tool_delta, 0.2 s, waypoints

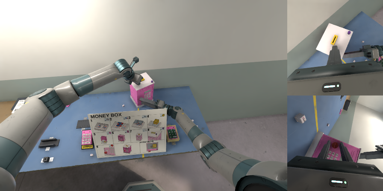R -9 761 570, -87 13 48, -22 -97 -14, 40. L -38 624 618, 25 85 46, 87 1 -48, 0. Base. Camera 857, 0 77 63, 100 0 0

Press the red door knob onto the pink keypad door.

R502500496500500500500 L490503510499497500501 B500500500
